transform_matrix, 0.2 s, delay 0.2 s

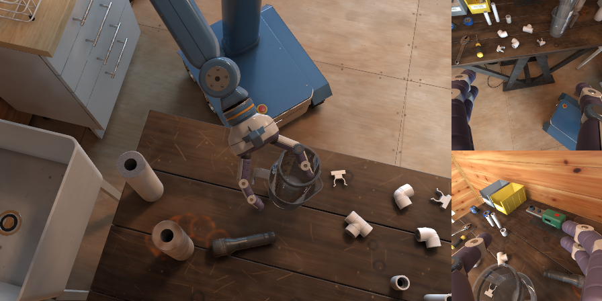R 717 -413 1250, 90 3 -43, -3 -99 -13, 92, tips 0 -55 146, 12 54 147, -12 54 147. L 574 193 1288, 39 -57 -72, -84 -54 -3, 126, tips 0 75 145, 12 -74 147, -12 -74 147. Camera 844 -582 2066, -28 13 -95, 51 86 -3
right matrix: 0.435 -0.033 0.900 0.717 -0.133 -0.991 0.028 -0.413 0.891 -0.132 -0.435 1.250; gripper: 0.092; thumb: 0.000 -0.055 0.146; index: 0.012 0.054 0.147; middle: -0.012 0.054 0.147
left matrix: 0.375 -0.842 0.387 0.574 -0.619 -0.538 -0.572 0.193 0.690 -0.025 -0.724 1.288; gripper: 0.126; thumb: 0.000 0.075 0.145; index: 0.012 -0.074 0.147; middle: -0.012 -0.074 0.147

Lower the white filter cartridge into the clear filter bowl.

right matrix: 0.443 -0.336 0.831 0.701 -0.287 -0.931 -0.224 -0.484 0.849 -0.139 -0.510 1.237; thumb: 0.000 -0.055 0.145
left matrix: 0.376 -0.841 0.389 0.573 -0.618 -0.540 -0.571 0.193 0.690 -0.026 -0.723 1.288
